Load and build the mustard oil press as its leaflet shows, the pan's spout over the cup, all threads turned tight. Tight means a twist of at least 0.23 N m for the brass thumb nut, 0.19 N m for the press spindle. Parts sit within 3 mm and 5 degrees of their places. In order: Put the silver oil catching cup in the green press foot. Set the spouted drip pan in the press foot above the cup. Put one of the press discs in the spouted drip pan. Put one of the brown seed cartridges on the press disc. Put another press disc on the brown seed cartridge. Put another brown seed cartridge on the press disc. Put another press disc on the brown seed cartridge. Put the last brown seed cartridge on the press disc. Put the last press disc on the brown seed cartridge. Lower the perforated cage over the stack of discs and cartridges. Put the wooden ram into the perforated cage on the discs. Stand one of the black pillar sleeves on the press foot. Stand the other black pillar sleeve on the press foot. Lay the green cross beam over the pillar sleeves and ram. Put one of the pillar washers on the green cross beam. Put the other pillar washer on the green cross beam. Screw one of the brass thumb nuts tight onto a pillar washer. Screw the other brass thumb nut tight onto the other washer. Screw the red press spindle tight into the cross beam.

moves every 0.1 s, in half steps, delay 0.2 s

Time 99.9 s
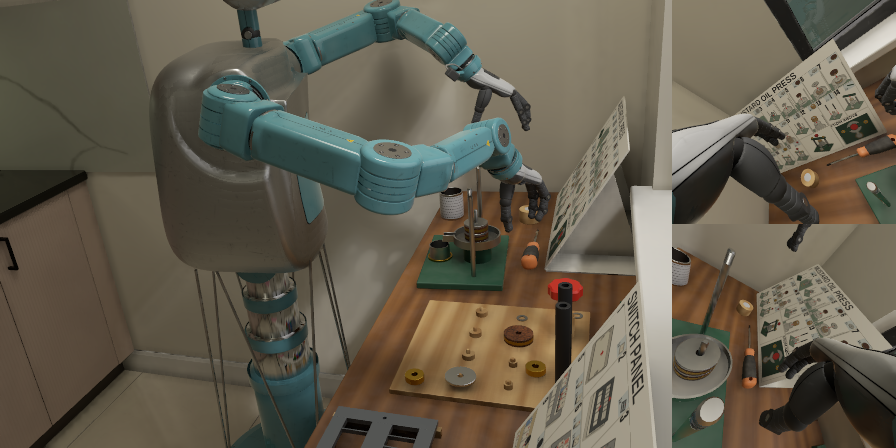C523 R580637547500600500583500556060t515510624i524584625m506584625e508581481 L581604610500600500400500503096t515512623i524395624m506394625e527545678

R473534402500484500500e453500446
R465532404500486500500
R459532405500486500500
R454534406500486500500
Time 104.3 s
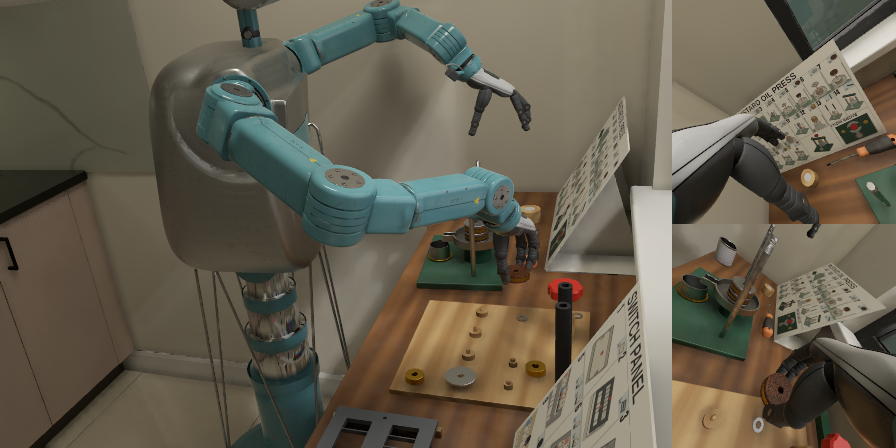C523 R567644525500600500574500568043t515517624i524574626m507575625e496581467 L581604610500600500400500503096t515512623i524395624m506394625e527545678

R520460599503510499500e551496554
R517460599501510498500
R514460597501510498500
R506462597500512500500
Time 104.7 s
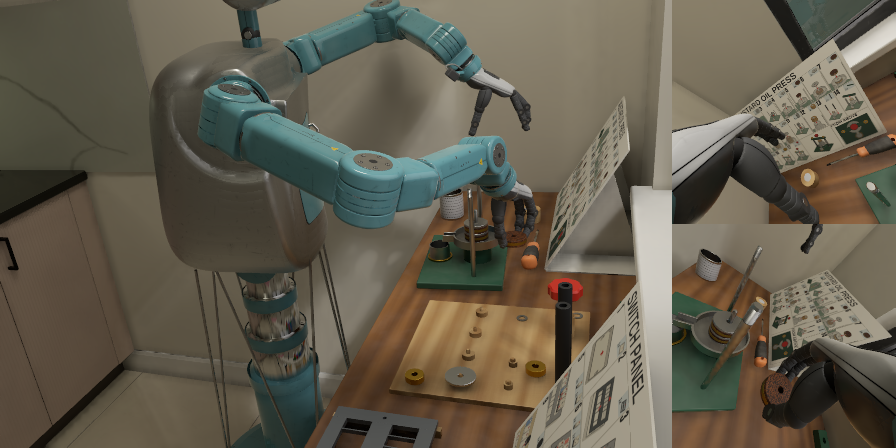C523 R571636546500600500578500563043t515517624i524574626m507575625e506580478 L581604610500600500400500503096t515512623i524395624m506394625e527545678

R498462595500512500500
R481466582500508500500
R462474563500506500500
R443492540500506500500e505500510
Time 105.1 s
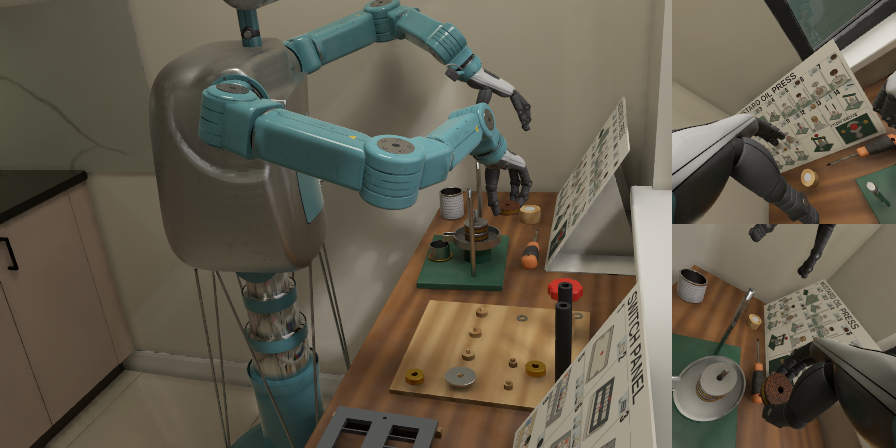C523 R573629563500600500582500557043t515517624i524574626m507575625e513580488 L581604610500600500400500503096t515512623i524395624m506394625e527545678

R435508522500508500500e497508498
R453524509500506500500e494516494
R474532505
R492522502
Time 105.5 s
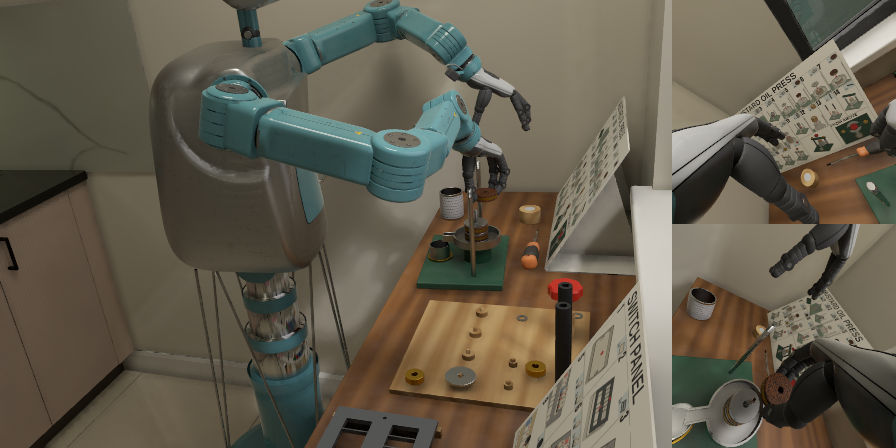C523 R561627573500600500586500552043t515517624i524574626m507575625e514581491 L581604610500600500400500503096t515512623i524395624m506394625e527545678

R497508501
hold
hold
R500500500500502500500
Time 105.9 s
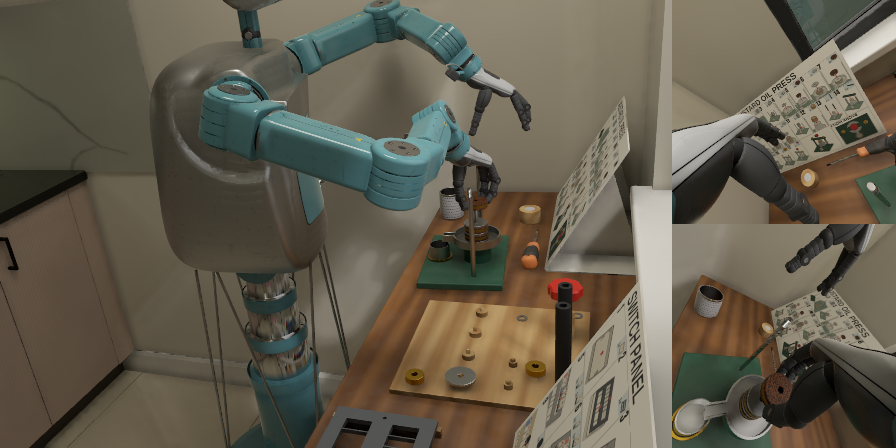C523 R559631574500600500586500552043t515517624i524574626m507575625e514583491 L581604610500600500400500503096t515512623i524395624m506394625e527545678

hold
R500500500
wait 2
R499504502
R499508502
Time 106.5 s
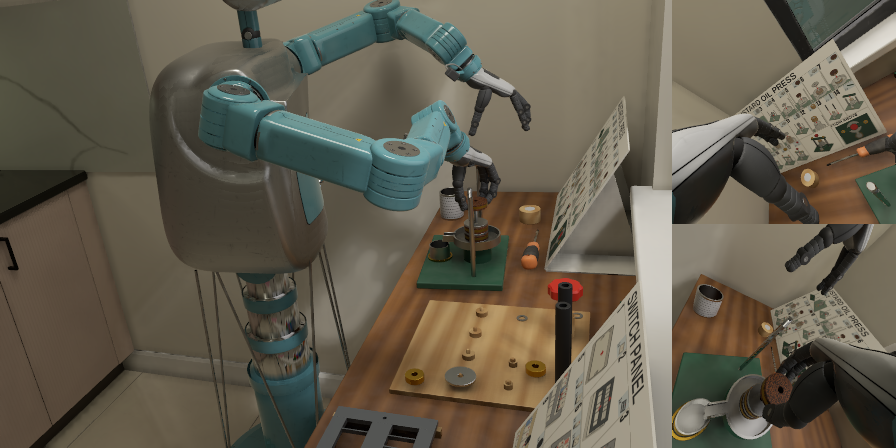C523 R559631574500600500586500551043t515517624i524574626m507575625e514583491 L581604610500600500400500503096t515512623i524395624m506394625e527545678

R499512502
R502516501
R500524500
R500532500
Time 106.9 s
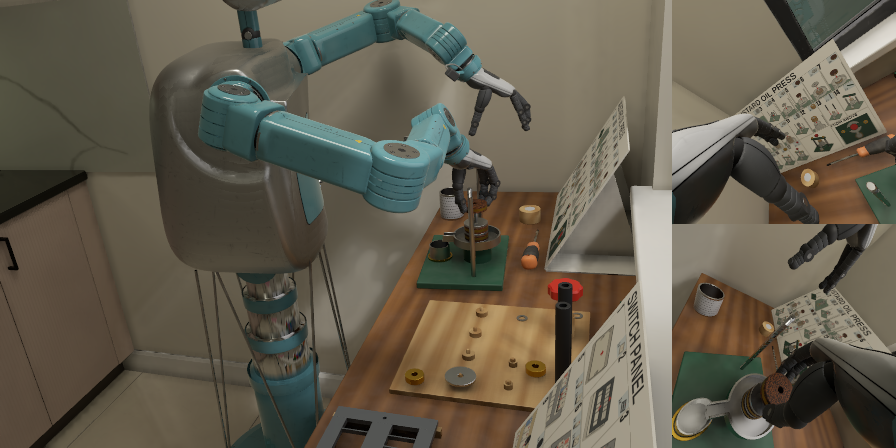C523 R559633574500600500586500551043t515517624i524574626m507575625e514584492 L581604610500600500400500503096t515512623i524395624m506394625e527545678

R500530500
R500524500
hold
hold
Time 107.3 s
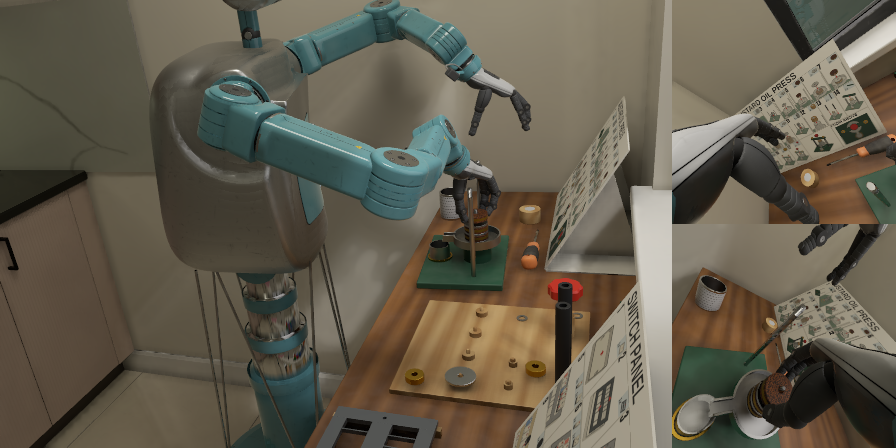C523 R559638574500600500586500551043t515517624i524574626m507575625e513587492 L581604610500600500400500503096t515512623i524395624m506394625e527545678

R500500500
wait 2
Rt501508499i500496499m500496499
Rt500499500i500499500m500499500
Ri500501500m500501500
R500496500t500499500i500502500m500502500
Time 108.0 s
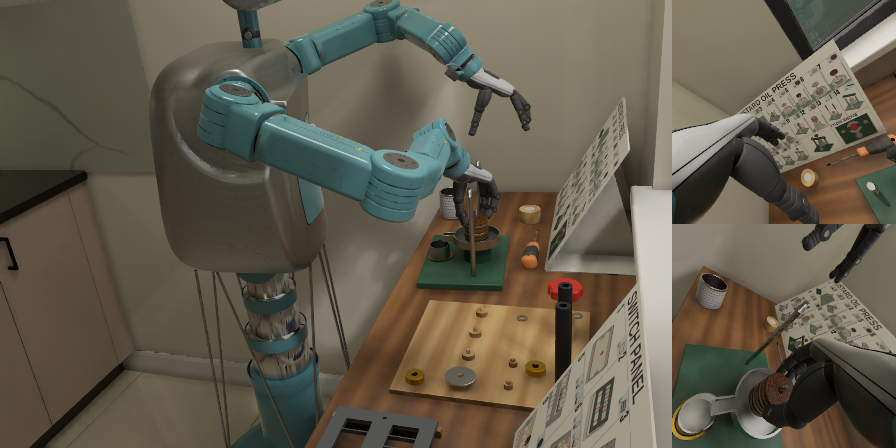C523 R559639574500600500586500551043t515517624i524574625m507575625e513588492 L581604610500600500400500503096t515512623i524395624m506394625e527545678

R500478500t500499500i500503500m500502500
R500454500t500498500i500503500m500503500
R500430500t500493500i500508500m500507500
R500412500t500494500e515448498
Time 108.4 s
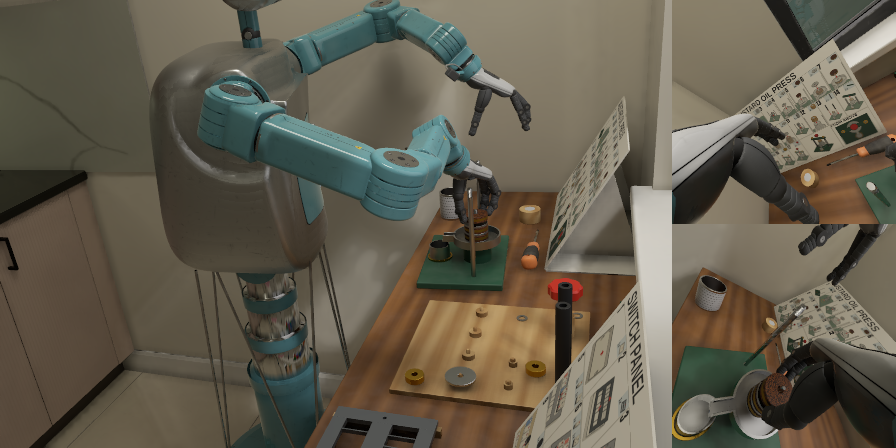C523 R559636574500600500586500551048t515515624i524577626m507577625e513587492 L581604610500600500400500503096t515512623i524395624m506394625e527545678

R500396500t500496500
R498390499
R496396488
R493408470
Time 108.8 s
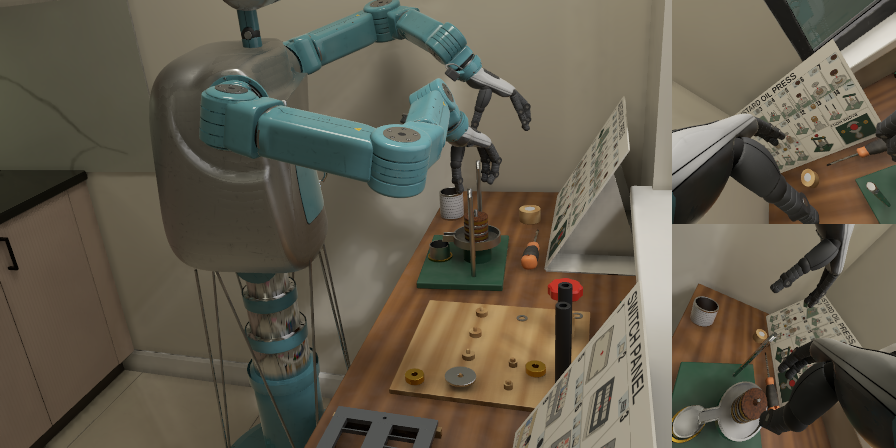C523 R559617574500600500586499551060t515509624i524584626m507584625e515577491 L581604610500600500400500503096t515512623i524395624m506394625e527545678

R486440442
R480476418e460482427
R475510403
R472530399
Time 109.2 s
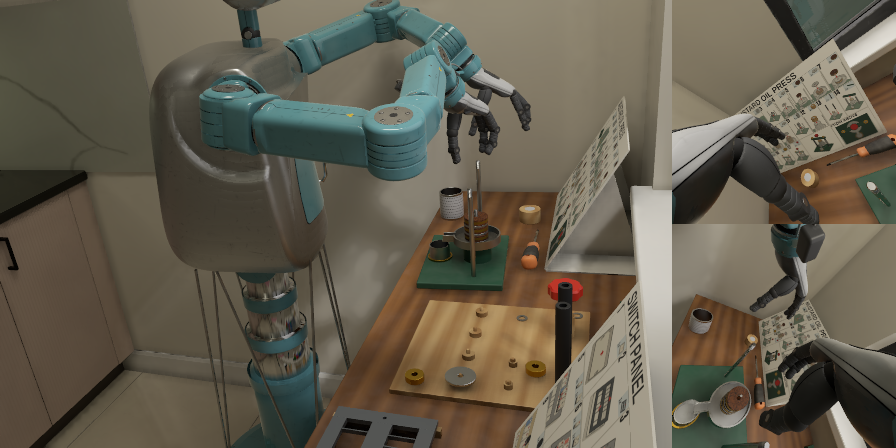C523 R556602563501600500586499551060t515509624i524584626m507584625e512568482 L581604610500600500400500503096t515512623i524395624m506394625e527545678

R472544399
R476550401
R475554403
R475554403
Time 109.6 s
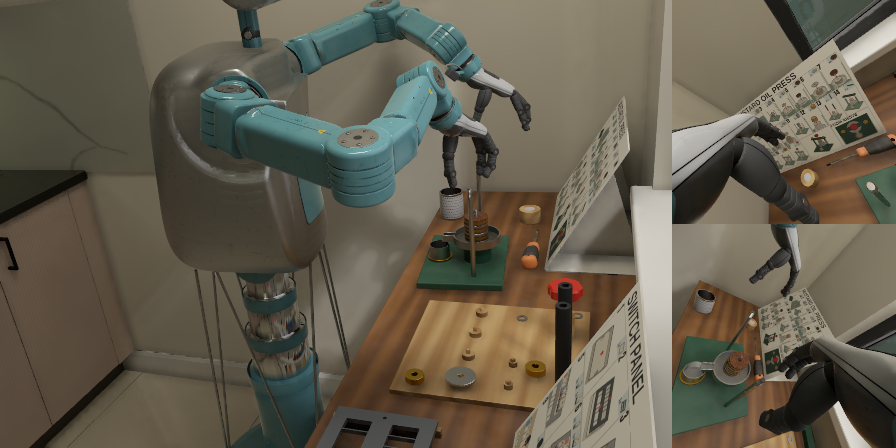C523 R551608545501600500586499551060t515509624i524584626m507584625e501570469 L581604610500600500400500503096t515512623i524395624m506394625e527545678

R475552403
R475552403
R474554405
R474554405
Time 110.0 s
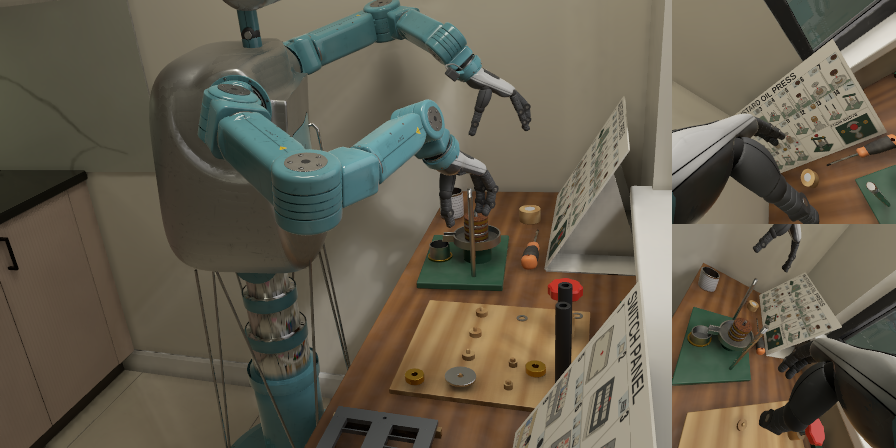C523 R545620522500600500586499551060t515509624i524584626m507584625e477572454 L581604610500600500400500503096t515512623i524395624m506394625e527545678

R475552403
R473552402
R473554402
R475554403
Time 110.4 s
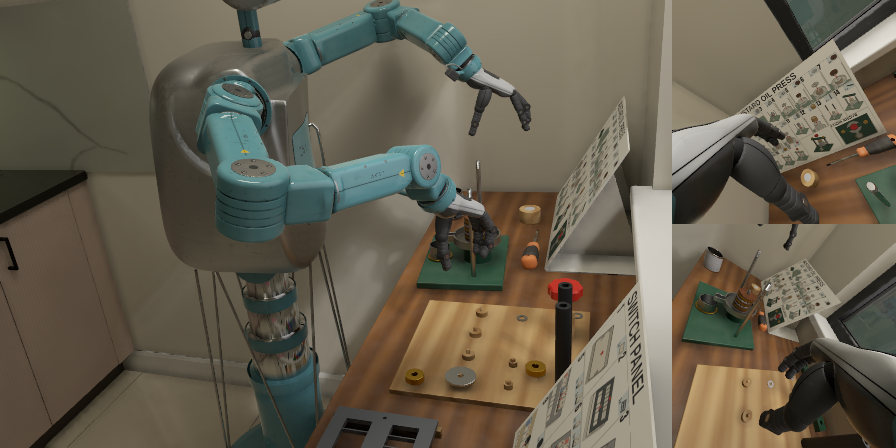C523 R539631502500600500586500551060t515509624i524584626m507584625e461569448 L581604610500600500400500503096t515512623i524395624m506394625e527545678

R477556404
R475558406
R477560411
R478560421
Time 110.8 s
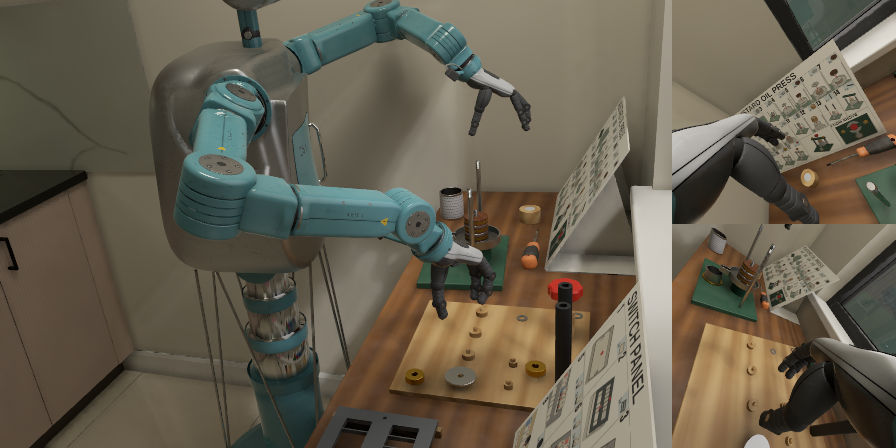C523 R534643482500600501586500551060t515509624i524584626m507584625e452567447 L581604610500600500400500503096t515512623i524395624m506394625e527545678

R485554444
R493544470
R497526489
hold
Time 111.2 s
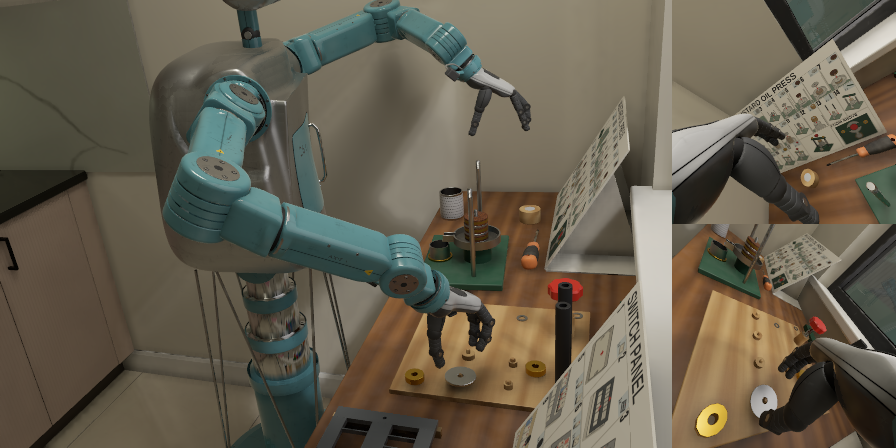C523 R531654470500600501586499551060t515509624i524584626m507584625e451568447 L581604610500600500400500503096t515512623i524395624m506394625e527545678

hold
R500500500
hold
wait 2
R501518503t500503500m500499500
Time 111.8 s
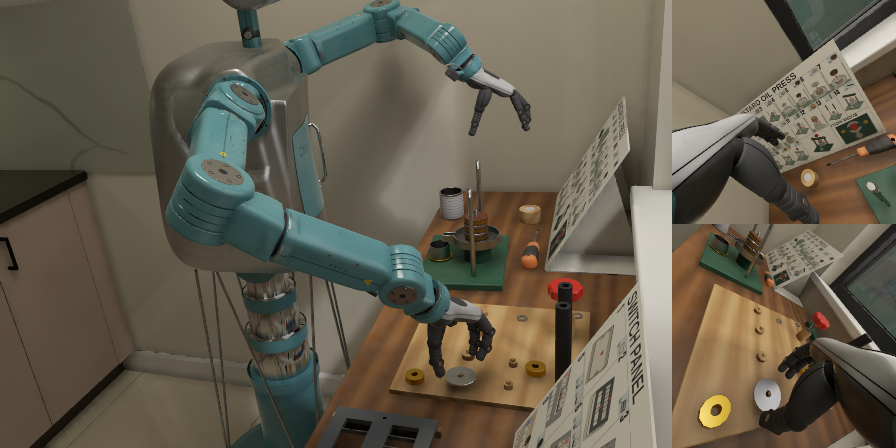C523 R531655470500600500586500551060t515509624i524584626m507584625e452569447 L581604610500600500400500503096t515512623i524395624m506394625e527545678

R502534504t501507500i499498500m500497500
R502536504t500503500i500498500m500498500
R502528501t500504500m500498500
Rt500499500i500498500
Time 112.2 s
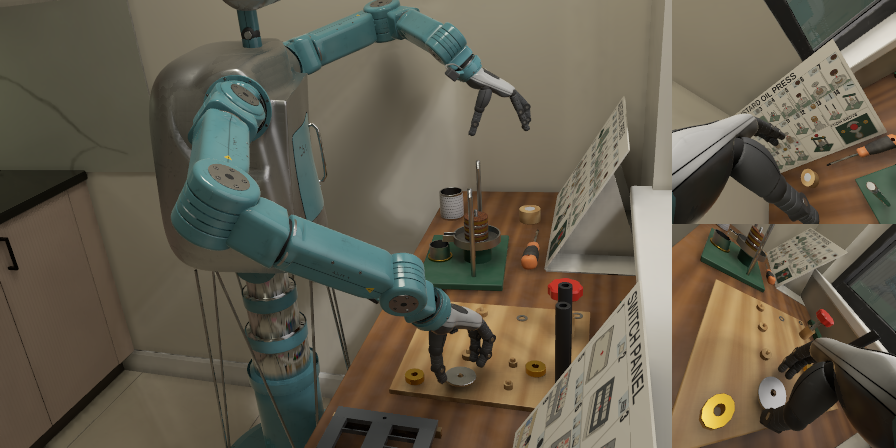C523 R531660470500600500586500551054t515514624i524583626m507582625e454571448 L581604610500600500400500503096t515512623i524395624m506394625e527545678

hold
R500500500
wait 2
Rt500505500i500495500m500495500 L494510510502492501500t500495501i500508501m500506500
L487520522503484502500t500489501i500514501m500511500
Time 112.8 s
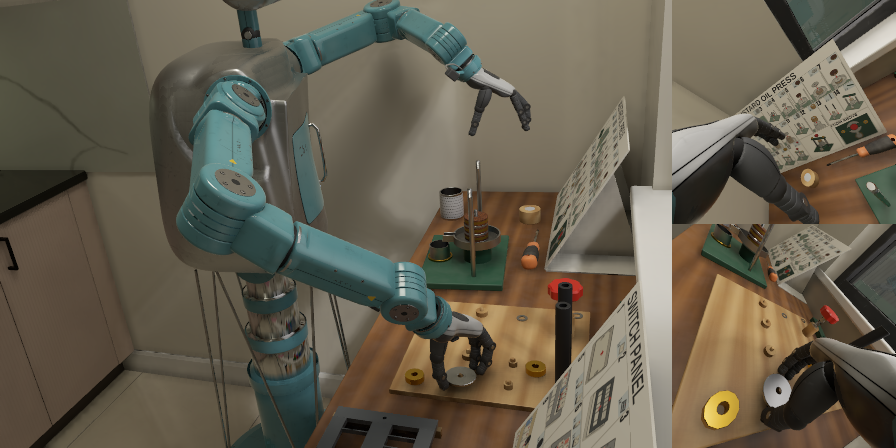C523 R531662470500600500586500551054t515513624i524581626m507581625e454572448 L581604610500600500400500503096t515512623i524395624m506394625e527545678

Ri500495500m500495500 L476534535505476503500t500488501i500514501m500512500
Rt500504500i500495500m500495500 L471544543506470501500t500488500i500504500m500512500
Rt500499500i500495500m500499500 L468550549508466502500t500495500i500503500m500505500
Rt500502500i500499500m500499500 L467550550507464504500t500499500i500499500m501500500
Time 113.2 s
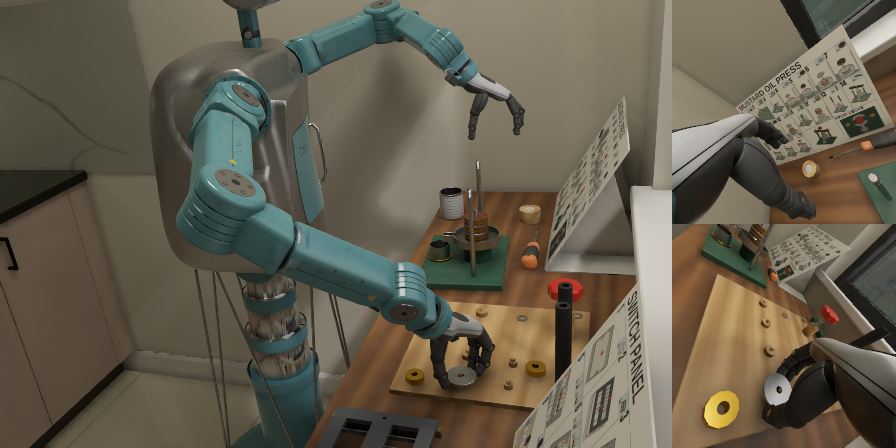C523 R531662470500600500586500551046t515516624i524577626m507577626e454572448 L577609615499600502400499491080t515501624i524408626m506405625e527548680

Rt501508499i500498499m500497499 L467550550509462505500t500495500i500504500m500502500
Rt501514498i499496499m500495498 L467548550510462503500t500498500i500501500e502516501
R500490500 L469546547508464502500t500496500m500502500e502514501
R500476500i499494499m500493498e495482497 L472544542508464502500t500501500i500501500m500501500
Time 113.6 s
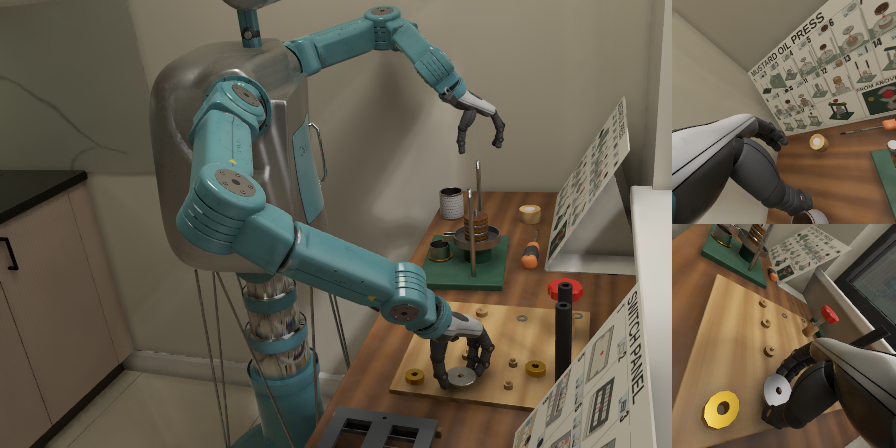C523 R531662470500600500586500551044t515517624i524575625m507576626e454572448 L571619626495600507406498465072t515496624i524410626m506409625e526552681

R500460500 L474540538509464505500
R501452503i500493499 L478536533509464505500
R496454526 L480534530509464505500
R496456549 L481534528508466502500
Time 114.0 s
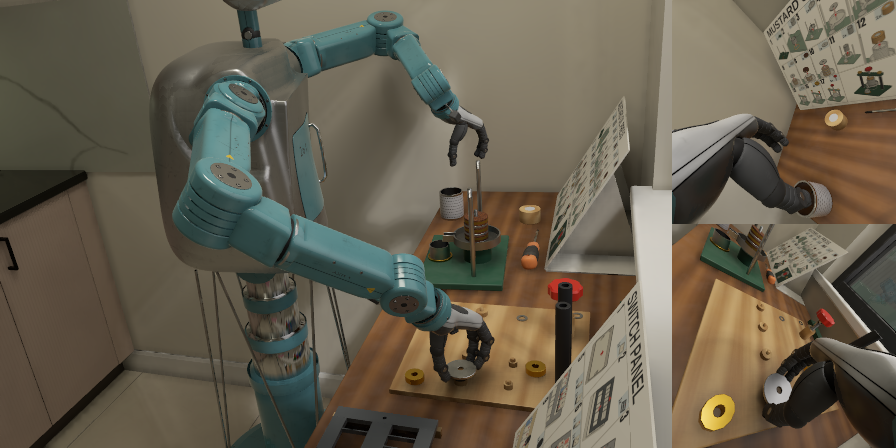C523 R531658470500600500586500551043t515518624i524575625m507576625e453569448 L565627634491599510417498445070t515495624i524411626m506410625e527554681

R493462577 L477546538506472501500
R490466594 L473560544503478502500
R491470604 L478558536502484504500
R489472606 L488544521502488504500
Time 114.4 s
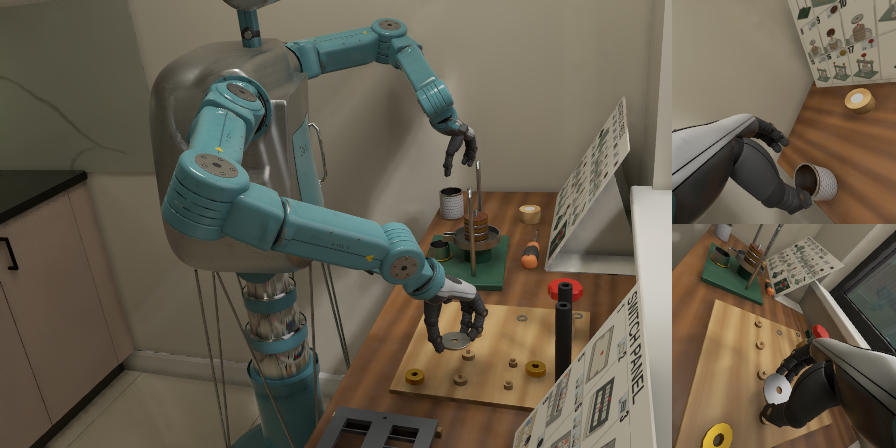C523 R530648482500600500586500551043t515517624i524574625m507576625e451566447 L560636642486598513434500425070t515496624i524411626m506410625e527562681

R489476606 L496524507502494501500
R489478606 L499508502
R488478608
R489478606
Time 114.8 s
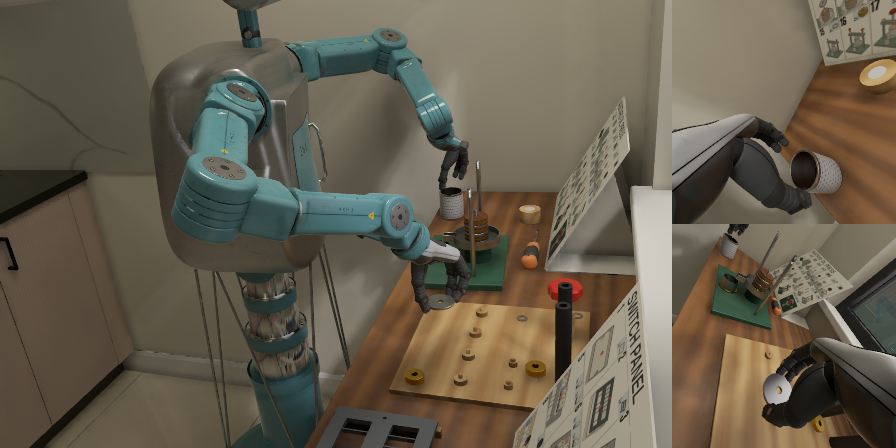C523 R528643504500600500586500551043t515517624i524574625m507576625e456570448 L558644646484598513439500420070t515496624i524411626m506410625e527565681

R491478607e571538522
R497478606
R503476607
R511476605
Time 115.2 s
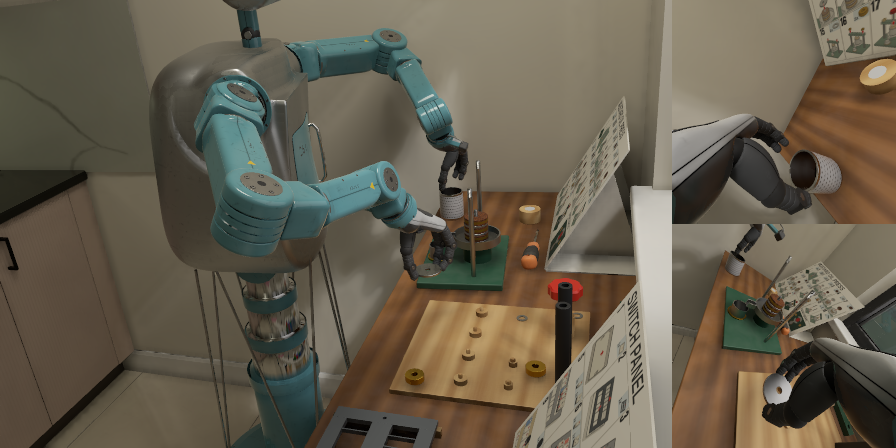C523 R526639523500600500586500551043t515517624i524574625m507576625e466576451 L557644646484598513439500421070t515496624i524411626m506410625e527565681

R524476603
R537478597e600528577
R552478592
R564478583
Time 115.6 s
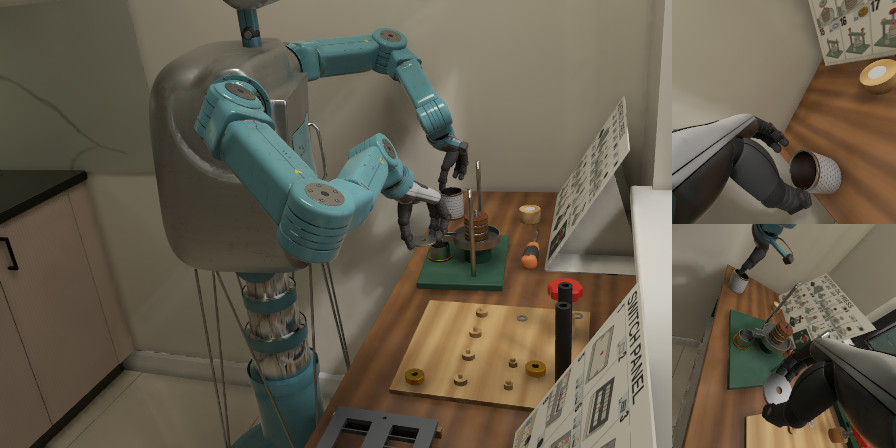C523 R529633548500600500586500551043t515517624i524574625m507576625e491587466 L558644646484598513439500421070t515496624i524411626m506410625e527565681

R576480575
R584484565
R583494560
R576504553
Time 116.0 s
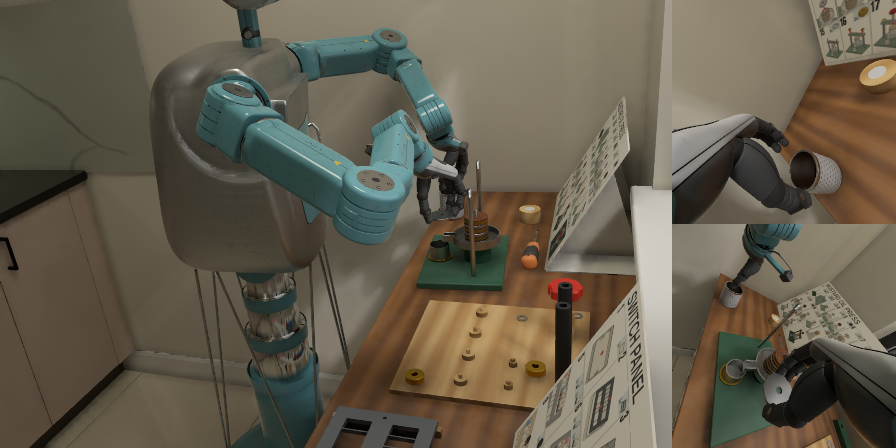C523 R541630562500600500586500551043t515517624i524574625m507576625e504588479 L558644646484598513439500421070t515496624i524411626m506410625e527565681

R553516537
R530522520
R510518506
R503508499
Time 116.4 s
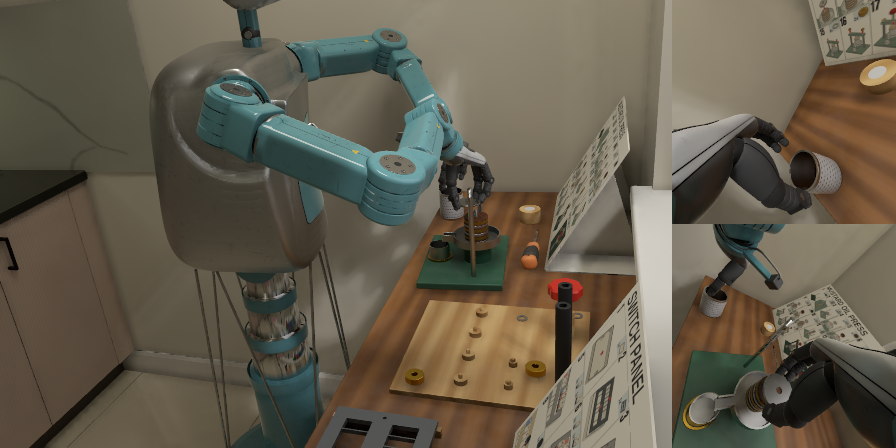C523 R556630573499600500586501551043t515517624i524574625m507576625e512588492 L558644646484598513439500421070t515496624i524411626m506410625e527565681

hold
hold
R500500500
hold
